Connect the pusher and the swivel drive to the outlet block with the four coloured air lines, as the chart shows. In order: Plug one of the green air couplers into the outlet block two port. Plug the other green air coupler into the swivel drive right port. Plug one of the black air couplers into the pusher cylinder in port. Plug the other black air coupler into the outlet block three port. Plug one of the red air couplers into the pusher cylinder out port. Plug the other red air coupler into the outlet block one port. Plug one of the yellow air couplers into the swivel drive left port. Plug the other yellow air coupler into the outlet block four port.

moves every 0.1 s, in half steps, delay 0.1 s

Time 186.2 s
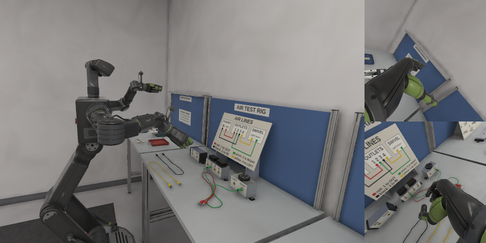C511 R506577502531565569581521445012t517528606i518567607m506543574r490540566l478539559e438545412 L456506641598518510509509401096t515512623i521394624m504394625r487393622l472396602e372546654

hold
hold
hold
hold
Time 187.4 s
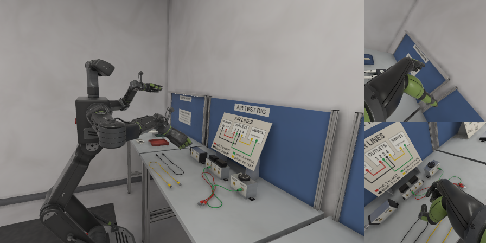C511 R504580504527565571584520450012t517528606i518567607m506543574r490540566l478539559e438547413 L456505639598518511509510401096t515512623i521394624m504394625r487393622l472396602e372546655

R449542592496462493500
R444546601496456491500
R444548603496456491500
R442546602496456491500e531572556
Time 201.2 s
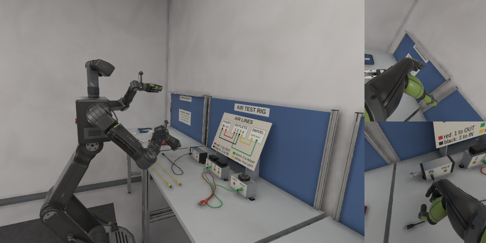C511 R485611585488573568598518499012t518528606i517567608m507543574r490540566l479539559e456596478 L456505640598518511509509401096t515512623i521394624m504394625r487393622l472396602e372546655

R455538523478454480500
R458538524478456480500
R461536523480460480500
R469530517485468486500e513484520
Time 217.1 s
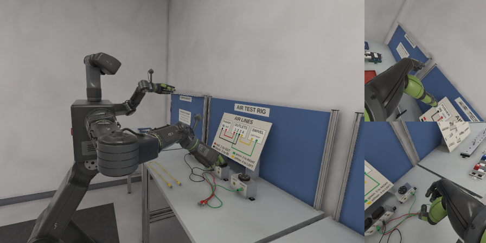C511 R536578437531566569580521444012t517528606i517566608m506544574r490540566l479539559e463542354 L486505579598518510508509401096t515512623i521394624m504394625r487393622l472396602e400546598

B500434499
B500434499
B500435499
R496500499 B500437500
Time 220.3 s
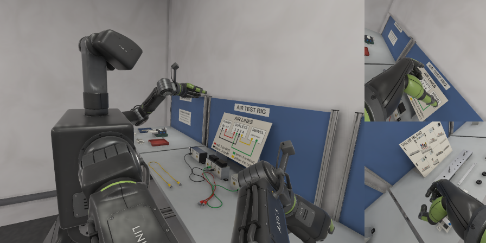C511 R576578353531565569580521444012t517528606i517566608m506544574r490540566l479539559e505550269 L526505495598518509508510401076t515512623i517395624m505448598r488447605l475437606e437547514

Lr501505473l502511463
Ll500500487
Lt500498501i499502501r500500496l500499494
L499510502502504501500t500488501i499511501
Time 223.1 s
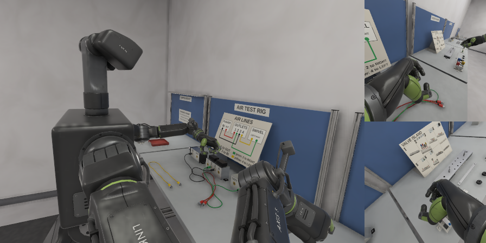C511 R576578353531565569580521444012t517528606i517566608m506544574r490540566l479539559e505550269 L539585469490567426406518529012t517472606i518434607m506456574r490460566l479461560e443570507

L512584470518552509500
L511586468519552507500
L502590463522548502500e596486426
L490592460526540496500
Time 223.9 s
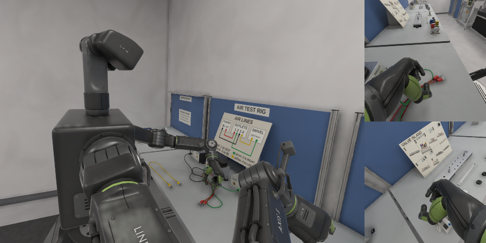C511 R576578352531565569580521444012t517528606i517566608m506544574r490540566l479539559e505550269 L536620455461586468436499577012t517472606i518434607m506456574r490460566l479461560e466573492

L484522490
L493510496501500496500
hold
hold
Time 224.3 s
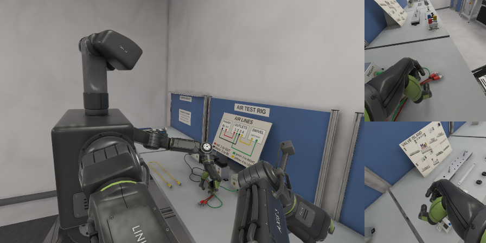C511 R576578353531565569580521444012t517528606i517566608m506544574r490540566l479539559e505550269 L533624453466590472436500577012t517472606i518434607m506456574r490460566l479461560e460576495

hold
hold
hold
L495504503
hold
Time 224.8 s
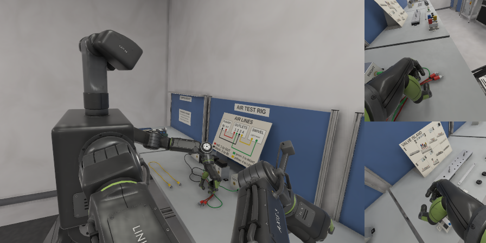C511 R575578353531565569580521444012t517528606i517566608m506544574r490540566l479539559e505550269 L533624453466590471436500577012t517472606i518434607m506456574r490460566l479461560e460576496

hold
hold
L491504495502500499500
L479506486503500497500
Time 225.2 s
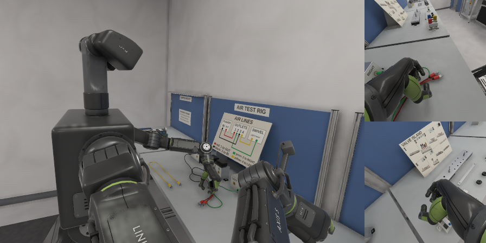C511 R576578353531565569580521444012t517528606i517566608m506544574r490540566l479539559e505550269 L533624453466590472436500577012t517472606i518434607m506456574r490460566l479461560e459576496

L465508474503500495500
L453510465506500493500
L450514462506500493500e478502511
L453518465504500493500
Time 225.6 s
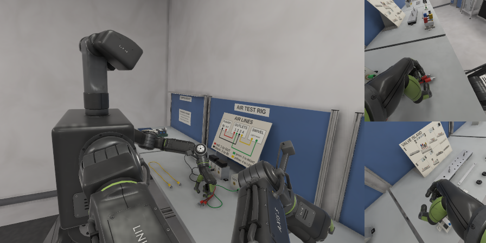C511 R575578353531565569580521444012t517528606i517566608m506544574r490540566l479539559e505550269 L526626446470592475436500577012t517472606i518434607m506456574r490460566l479461560e453578499

L467528475
L479534486
L489532495500500500500
L494526498
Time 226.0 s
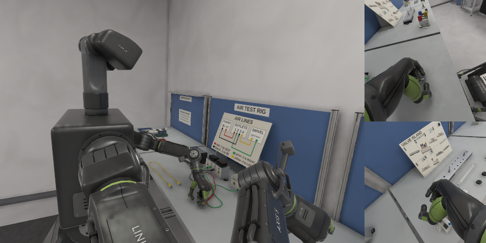C511 R575578353531565569580521444012t517528606i517566608m506544574r490540566l479539559e505550269 L520632442472593477436500577012t517472606i518434607m506456574r490460566l479461560e447580501

L498520501
L498516501
hold
hold
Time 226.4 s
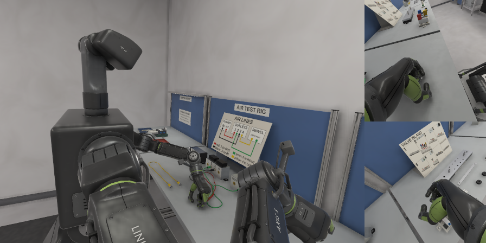C511 R575578352531565569580521444012t517528606i517566608m506544574r490540566l479539559e505550269 L520634441474594477436501576012t517472606i518434607m506456574r490460566l479461560e447581500

Lr500499501
hold
hold
L497508505
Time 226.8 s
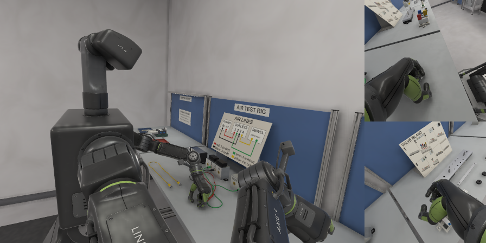C511 R575578352531565569580521444012t517528606i517566608m506544574r490540566l479539559e505550269 L520634441474594477436501577012t517472606i518434607m506456574r490460566l479461560e446581500

L497502505
L500502508
L504502509
L509502506
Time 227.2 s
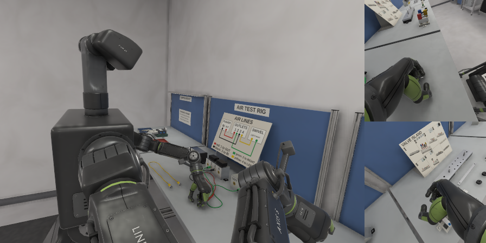C511 R576578353531565569580521444012t517528606i517566608m506544574r490540566l479539559e505550269 L520634442473594477436500577012t517472606i518434607m506456574r490460566l479461560e447581500

L514502502
L516502500499500502500
L516502502497500503500
L514504510495500505500
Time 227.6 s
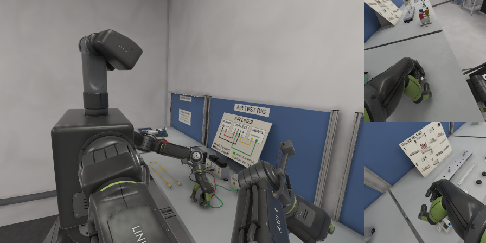C511 R575578353531565569580521444012t517528606i517566608m506544574r490540566l479539559e505550269 L524634442472593477436500577012t517472606i518434607m506456574r490460566l479461560e450581499

L512504516494500507500
L511504520494500509500
L508504517494500509500
L503508513
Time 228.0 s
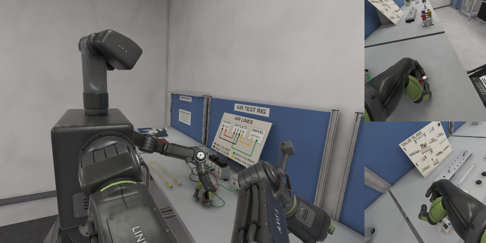C511 R575578352531565569580521444012t517528606i517566608m506544574r490540566l479539559e505550269 L527633445468590472436500577012t517472606i518434607m506456574r490460566l479461560e453582496

L500510506i499499501
hold
L497512503
hold
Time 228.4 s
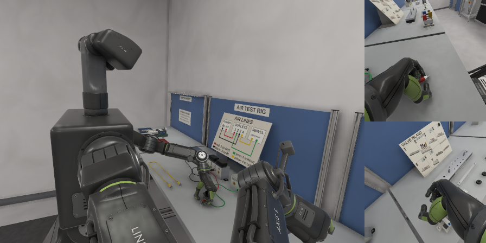C511 R575578352531565569580521444012t517528606i517566608m506544574r490540566l479539559e505550269 L527633445467590471436501577011t517472606i518435607m506457574r490460566l479461560e455582495

hold
L495506503508498494500i499497502
L495504503514498487500r501500500
L495504505517500484500
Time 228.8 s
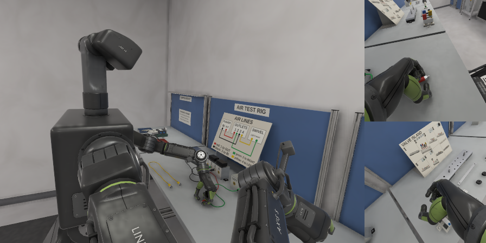C511 R575578352531565569580521444012t517528606i517566608m506544574r490540566l479539559e505550269 L527633446470592474436501577011t517472606i518434608m506457574r490460566l479461560e454581496

L494504507517500482500i499498501r500500499
L491506510510506486500e505488505
L489506511503512495500r499500500e513492497
L488504513500516500500e522496489
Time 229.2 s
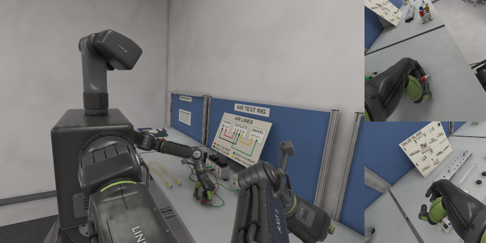C511 R575578352531565569580521444012t517528606i517566608m506544574r490540566l479539559e505550269 L527634447480597484438500579012t517472606i517433608m506457574r490460566l479461560e450580500

L488504515499518502500i499500500
L490504516500518500500
L493502513500516500500i499501499
L494502507500510500500
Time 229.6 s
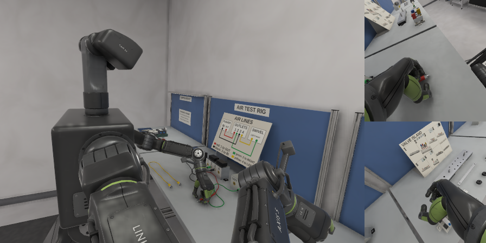C511 R576578353531565569580521444012t517528606i517566608m506544574r490540566l479539559e505550269 L525634450478597486448500586013t517472606i517432609m506457574r490460566l479461560e451579499

L497500503i500502499
hold
hold
hold
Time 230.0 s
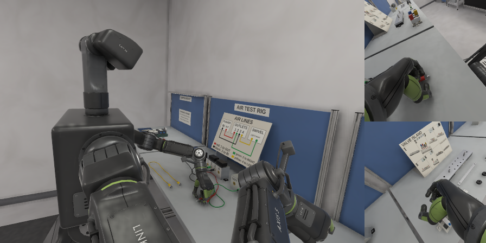C511 R576578353531565569580521444012t517528606i517566608m506544574r490540566l479539559e505550269 L524634451478597487451500587012t517472606i517434608m506457574r490460566l479461560e451579499

hold
hold
L499502502500506500500
L500504500499510502500
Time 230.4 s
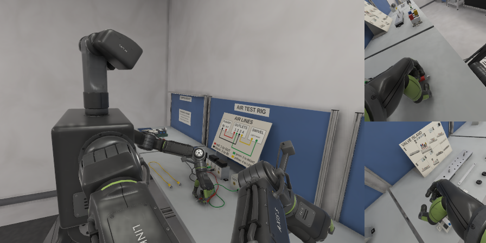C511 R575578353531565569580521444012t517528606i517566608m506544574r490540566l479539559e505550269 L524634451478597487451500587012t517472606i517434608m506457574r490460566l479461560e452579499

L504504501497508505500
L510504503495502511500
L511502505494500515500
L507504504492500516500
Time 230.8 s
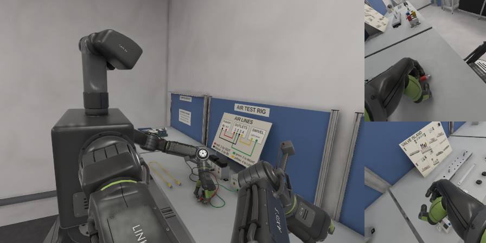C511 R575578353531565569580521444012t517528606i517566608m506544574r490540566l479539559e505550269 L526634451471595486455500589012t517472606i517434608m506457574r490460566l479461560e456579496

L503506503492500516500
L499508502494500515500
L498512501495500509500
L495516503498500506500
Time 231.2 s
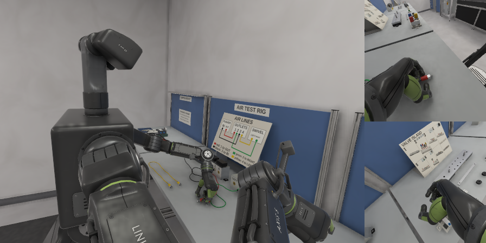C511 R575578352531565569580521444012t517528606i517566608m506544574r490540566l479539559e505550269 L527633451462591481455501590012t517472606i517434608m506457574r490460566l479461560e462579492

hold
hold
hold
L495510503506502493500
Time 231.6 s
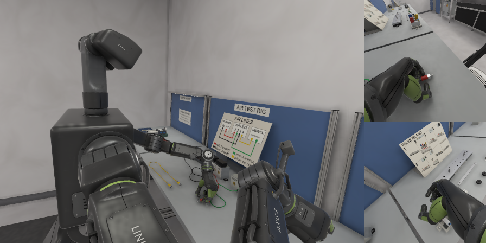C511 R575578352531565569580521444012t517528606i517566608m506544574r490540566l479539559e505550269 L527633451462590480456501590012t517472606i518434607m506457574r490460566l479461560e462579492

L497506503513504483500
L499506502515502475500
L498508501513500474500i499499501r501500501
L496508501508500484500
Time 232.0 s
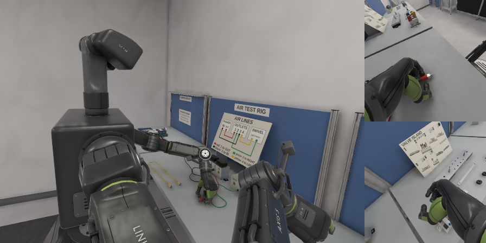C511 R576578353531565569580521444012t517528606i517566608m506544574r490540566l479539559e505550269 L528634451475596488457500590012t517472606i517434608m506457574r490460566l479461560e458579495

L498508501r500501500
Lr499500499
L498506501500500500500
L498506501i500500499
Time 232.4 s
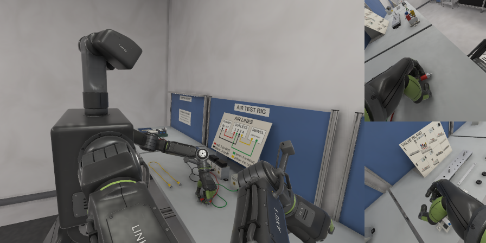C511 R575578352531565569580521444012t517528606i517566608m506544574r490540566l479539559e505550269 L528635451480597490457500590012t517472606i517434608m506457574r490460566l479461560e456579496

hold
L498506501t501495500i501505500
hold
hold
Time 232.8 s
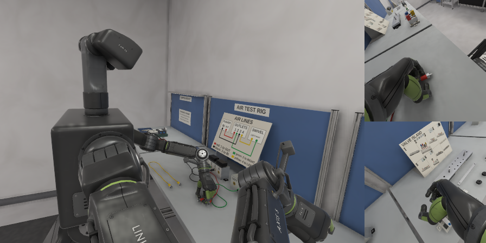C511 R575578353531565569580521444012t517528606i517566608m506544574r490540566l479539559e505550269 L528635451480598490457500590009t517470606i518436608m506457574r490460566l479461560e455580496

Lt500498500i500505500
Li500505500
Lt500499500i501505500
Lt500502500i500501500
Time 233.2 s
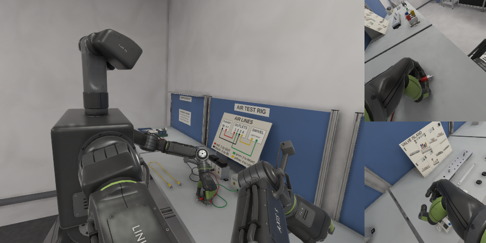C511 R575578353531565569580521444012t517528606i517566608m506544574r490540566l479539559e505550269 L528635451480598490457500590003t518467606i518441608m506457574r490460566l479461560e455580496

Lt500498498i500503498m500500499r500500499l500500499
Lt501493496i501506496m500500497r500500497l501500497
Lt501490495i502508495
Lm500500497r500500497
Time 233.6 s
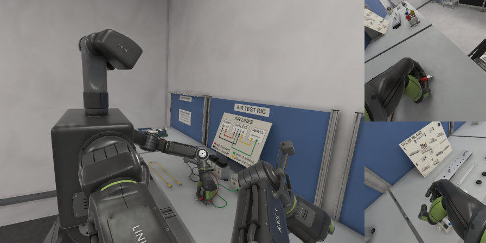C511 R575578353531565569580521444012t517528606i517566608m506544574r490540566l479539559e505550269 L528635451480598490457500590002t518466605i519442607m506457572r490460564l479461558e455580496

Lt501491497i502509496m500500497r500500497l501500497
Lm500500497
Lm500500497r500500497
Li500510495m500500497r500499497l500500498
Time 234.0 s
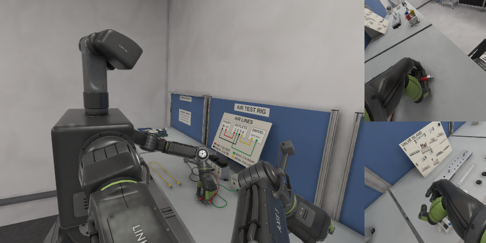C511 R576578353531565569580521444012t517528606i517566608m506544574r490540566l479539559e505550269 L528635451480597490457500590000t518465605i520443607m506457569r490460561l479461555e455580496

hold
Lm500500497r500499497l500499498
hold
hold
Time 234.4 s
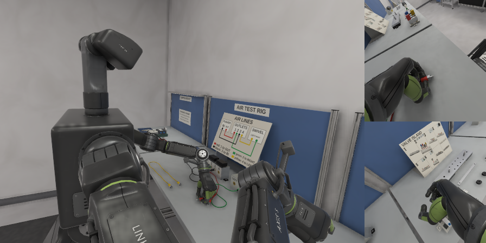C511 R575578352531565569580521444012t517528606i517566608m506544574r490540566l479539559e505550269 L528635451480597490457500590000t518465605i518443607m506457565r490459558l479460553e455580496

Li502509495m500499498r500499499l500499499
hold
L495500503
L491490504m500499499r499499499l500499499e515488500
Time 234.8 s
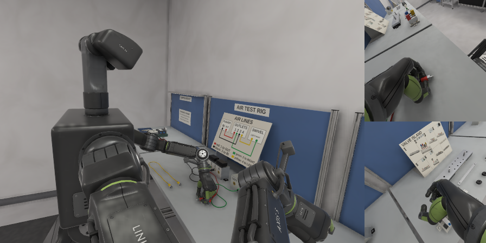C511 R575578353531565569580521444012t517528606i517566608m506544574r490540566l479539559e505550269 L528635451480597490457500590001t518465605i519443607m506456563r490459557l478459552e455580496

L481484509497500505500t501493497i501508496
L468486520493500513500t501496499i500505498r500499499
L457494530491500518500t501497499i500504498
L454502531490500522500r500499500
